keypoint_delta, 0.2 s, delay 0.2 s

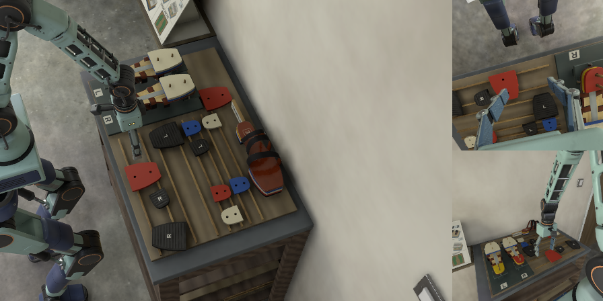R -211 1505 981, 0 100 0, -38 0 93, 99. Base. Camera 1612, 4 84 54, 100 -5 0

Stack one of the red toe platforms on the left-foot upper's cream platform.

R513536429500500500501500500 B500500500
